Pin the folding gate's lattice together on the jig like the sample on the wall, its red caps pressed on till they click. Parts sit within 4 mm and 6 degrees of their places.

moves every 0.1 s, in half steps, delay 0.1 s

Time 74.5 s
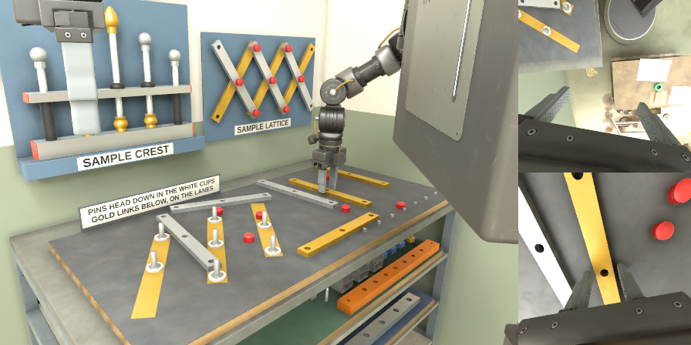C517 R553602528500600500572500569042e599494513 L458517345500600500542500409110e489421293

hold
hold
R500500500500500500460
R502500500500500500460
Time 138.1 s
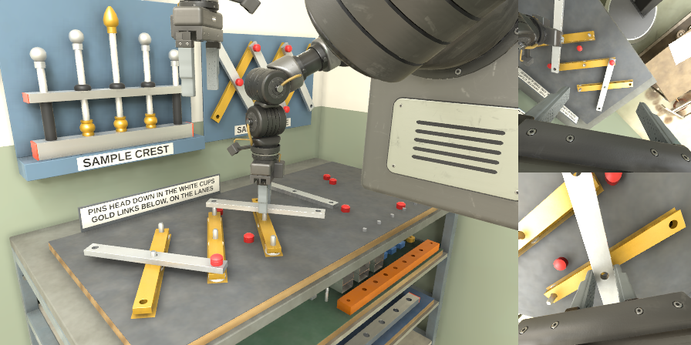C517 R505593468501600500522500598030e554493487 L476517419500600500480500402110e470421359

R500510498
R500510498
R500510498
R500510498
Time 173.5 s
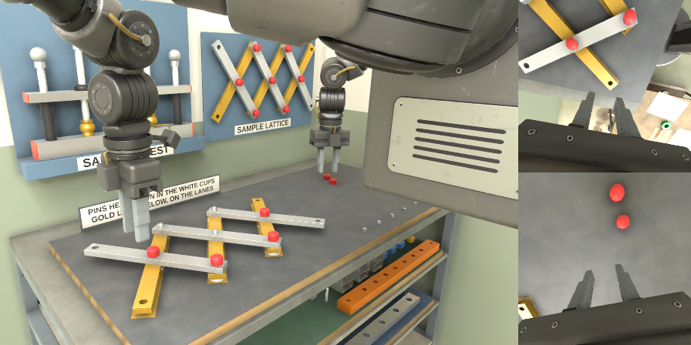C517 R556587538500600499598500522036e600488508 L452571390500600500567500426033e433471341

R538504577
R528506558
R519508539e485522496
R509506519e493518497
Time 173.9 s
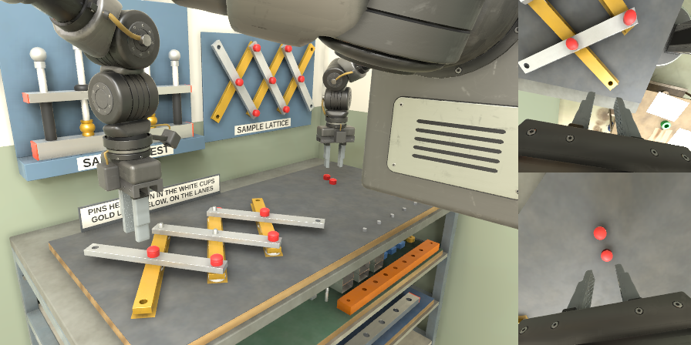C517 R562589551500600500598500522036e597492507 L452571390500600500567500426033e433471341

R503502506
hold
hold
R500526498
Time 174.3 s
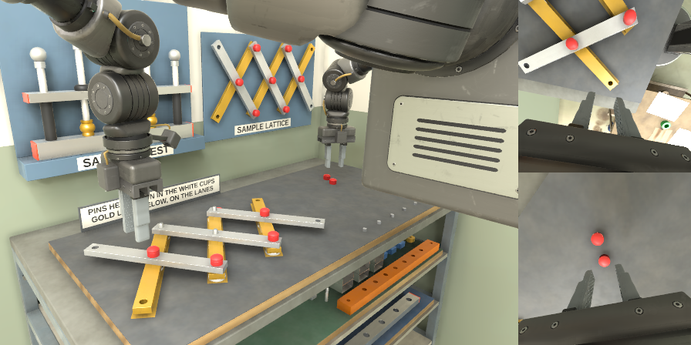C517 R562589552500600500598500521036e597493507 L452571390500600500567500426033e432471341

R500552500
R500562500
R500552502
R500538500
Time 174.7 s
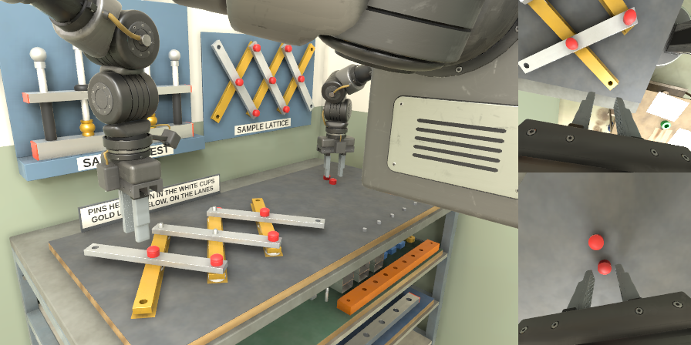C517 R562600552500600500598500522036e593501506 L452571390500600500567500426033e433471341

R500522498
R500508498
hold
hold
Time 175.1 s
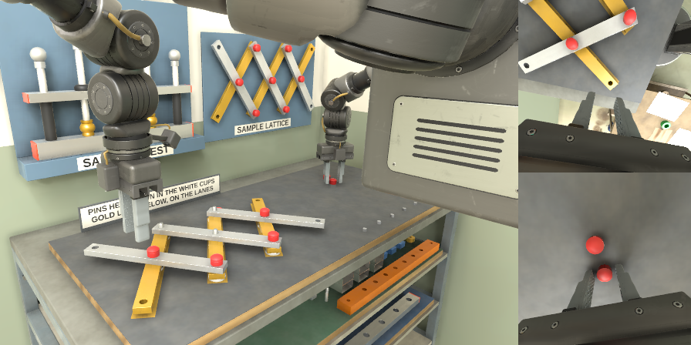C517 R562603551500600500598500521036e592503505 L452571390500600500567500426033e432471341

R500500500500500500465
hold
hold
hold
hold
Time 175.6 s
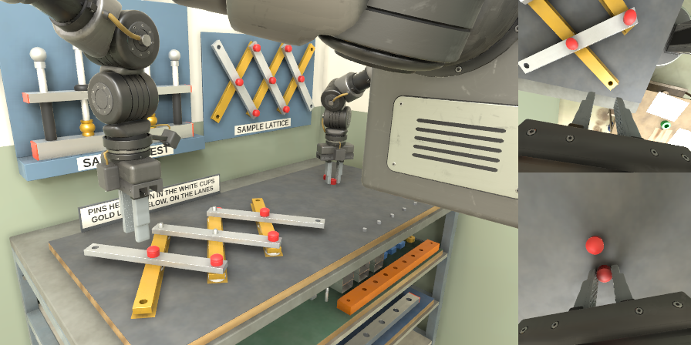C517 R562603551500600500598500521023e592503505 L452571390500600500567500426033e432471341

hold
R500476500
R495452497
R484434480
R468432457
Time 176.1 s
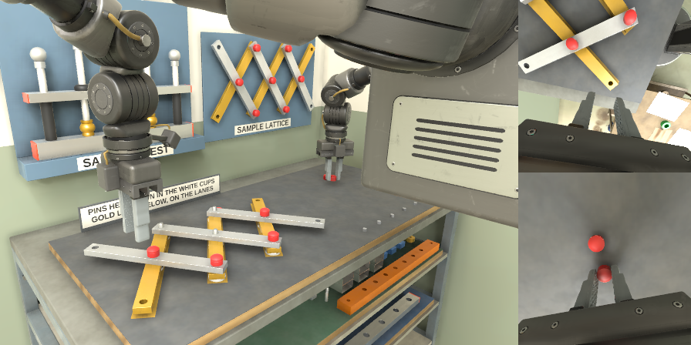C517 R562597551500600500598500521023e595497507 L452571390500600500567500426033e432471341

R448446434
R435468420
R430488413
R428494411
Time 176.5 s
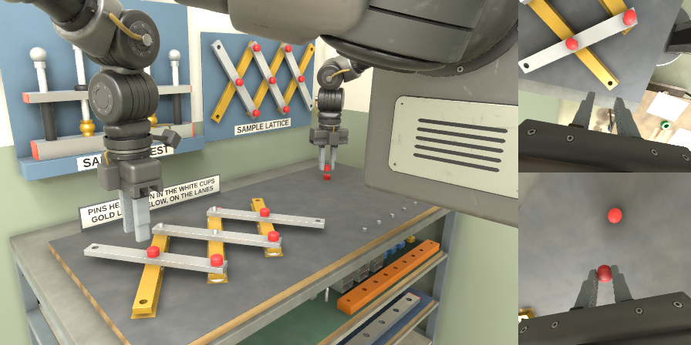C517 R551587537500600500598500521023e596490507 L452571390500600500567500426033e433471341

R427498409e462494492
R429498409
R429498409
R429498409
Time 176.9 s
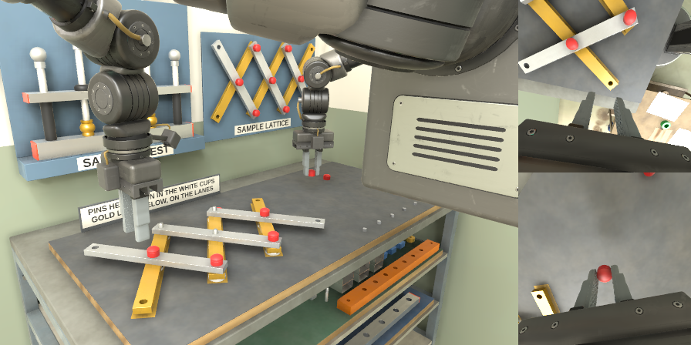C517 R536587518500600500598500521023e588490505 L452571390500600500567500426033e432471341

R428498411
R428498411
R428498411
R430498411e427502468
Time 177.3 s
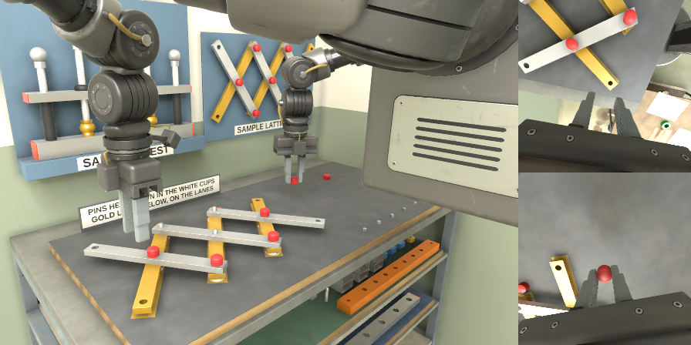C517 R522586500500600500598500521023e574492500 L452571390500600500567500426033e432471341

R430498411e426500462
R430496411
R427496409
R430500411
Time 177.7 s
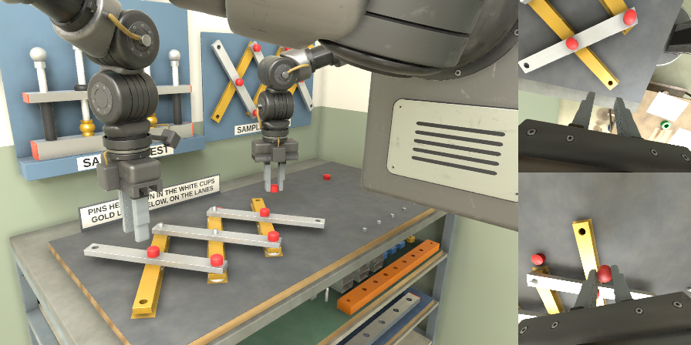C517 R507586481501600500598499521023e559492491 L452571390500600500567500426033e433471341

R428498411e420490437
R428498411500500502500e421486432
R428496411e425492428
R430498411
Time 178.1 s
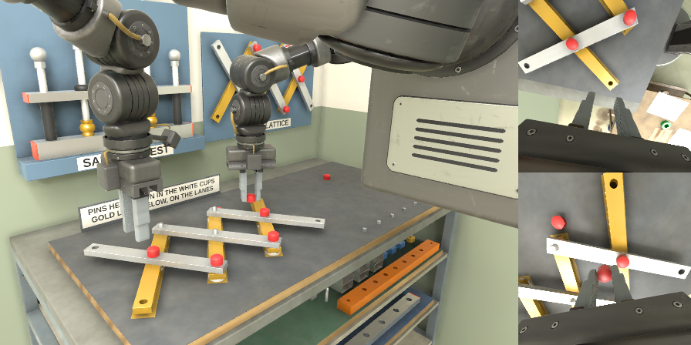C517 R492586463500600500598500521023e543491477 L452571390500600500567500426033e432471341

R437498420
R446500432
R459500448
R471500462
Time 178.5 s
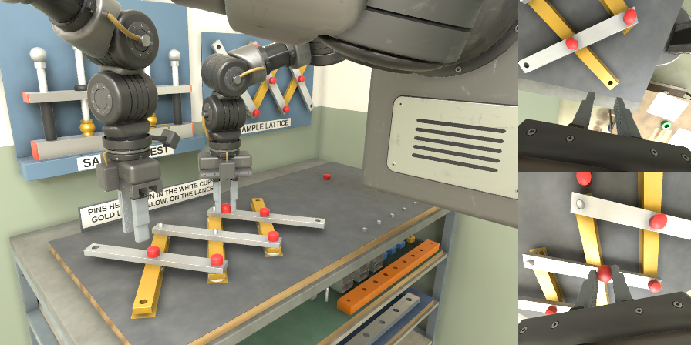C517 R480585447500600500598500521023e533493463 L452571390500600500567500426033e432471341

R484498480
hold
hold
hold
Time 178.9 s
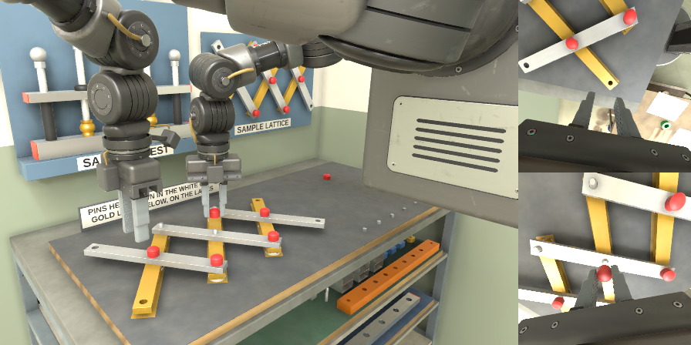C517 R477585443500600500598500521023e531493460 L452571390500600500567500426033e433471341

hold
R502522500
R502542500
R502544500
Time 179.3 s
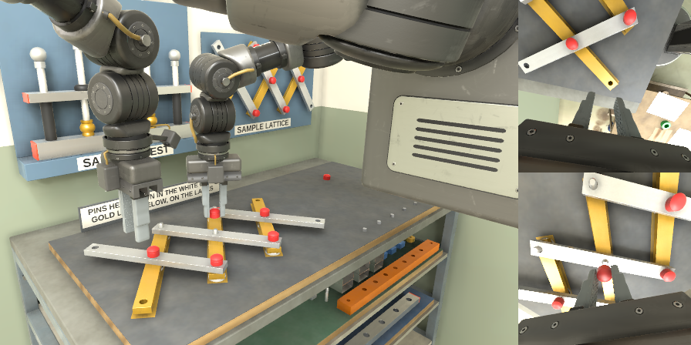C517 R477588443500600500598500521023e531496459 L452571390500600500567500426033e432471341

R500530502
R500524500
R500522500
R500522500
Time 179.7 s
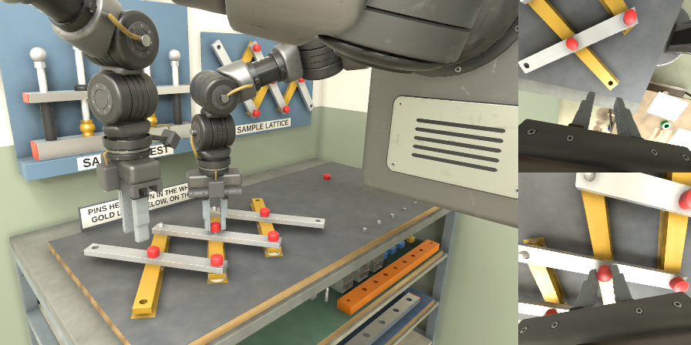C517 R477595443500600500598500521023e531500458 L452571390500600500567500426033e432471341

R502522500
R502526500
R500526500
hold
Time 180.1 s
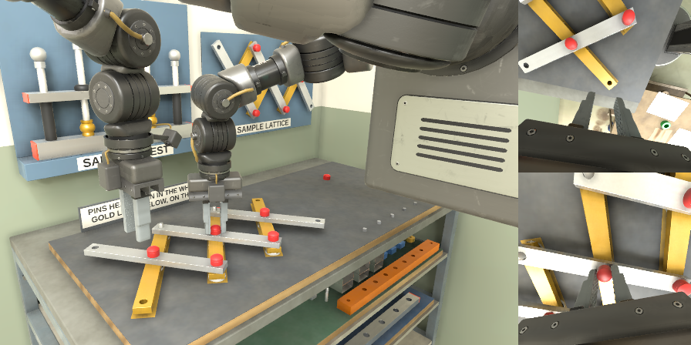C517 R477595443499600501598501521023e530500457 L453571390500600500567501426033e432471341

hold
R500514500
R502504500500500498510
R500502500
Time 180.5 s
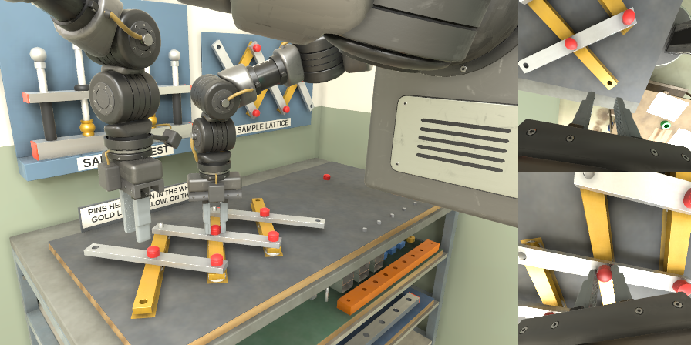C517 R477595443499600501598500521023e530500457 L452571390500600500567500426033e432471341

hold
R502502500
R502496502
R502480510
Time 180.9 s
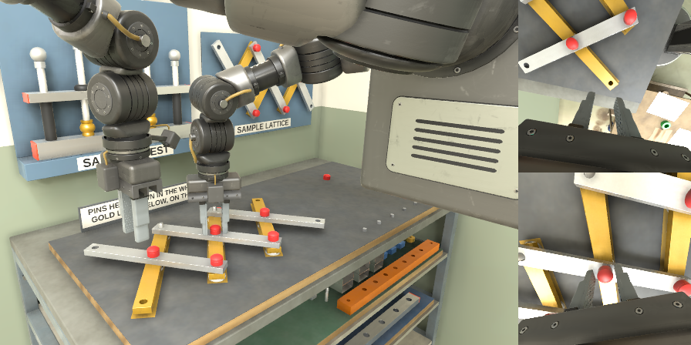C517 R477596443500600500598500521033e530500457 L452571390500600500567500426033e433471341

R499466520502500502500
R498464547504500501500
R496468572508500501503
R495480590511500502500
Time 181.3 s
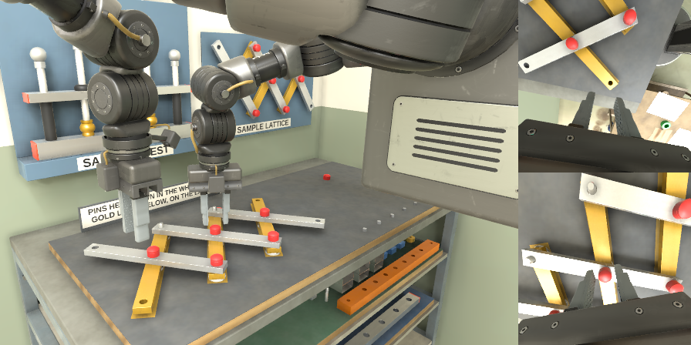C517 R477590450499600503598500521033e532495461 L452571390500600500567500426033e432471341

R493488601513500502500
R493496603511500502500
R495500598511500502500
R495502590511500502500
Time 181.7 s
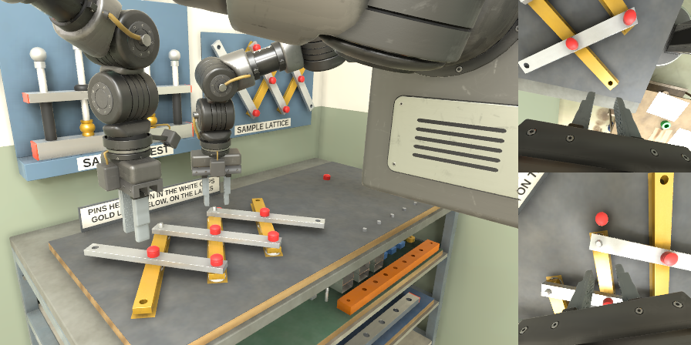C517 R475587470498599510598500521036e533495463 L452571390500600500567500426033e433471341

R495504578511500502500
R496506560509500503500
R497506539
R499504520504500501500
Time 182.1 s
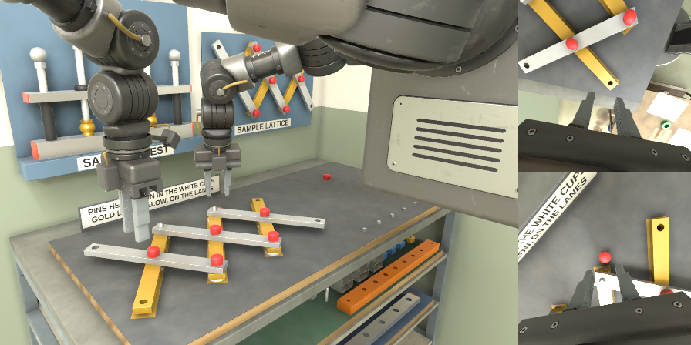C517 R474588485497599516598500521036e532497462 L452571390500600500567500426033e432471341

hold
hold
hold
R500526500
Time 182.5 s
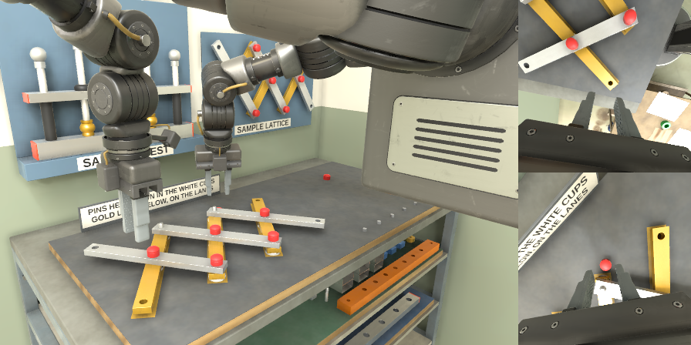C517 R474589486496598517598500522036e533498462 L452571390500600500567500426033e432471341

R500552500
R502564498
R500552500
R500536500e494532477
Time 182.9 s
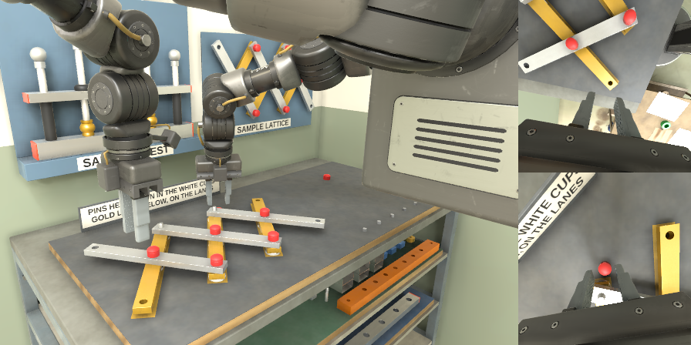C517 R474598486496598517598500522036e531507457 L452571390500600500567500426033e432471341

R500522500e495520485
Re499508494
hold
hold
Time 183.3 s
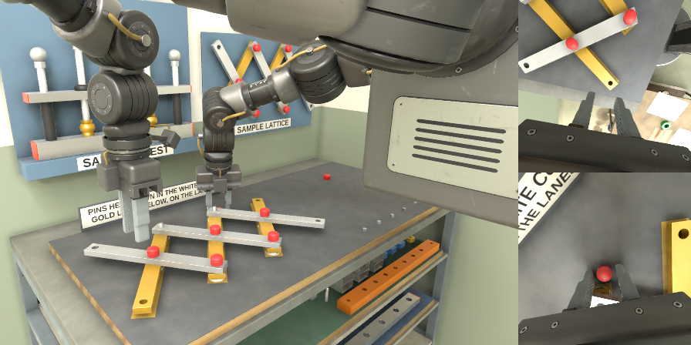C517 R474602486496598517598500521036e531510454 L452571390500600500567500426033e433471341

R500500500500500500465
hold
hold
R500500500
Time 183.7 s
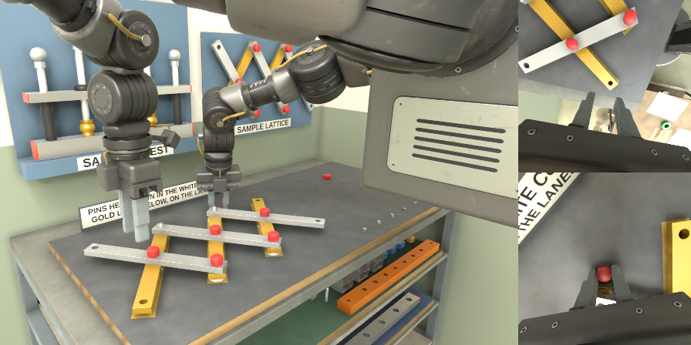C517 R474602486496598517598500521023e531510454 L452571390500600500567500426033e433471341

hold
hold
R500482500
R500460498
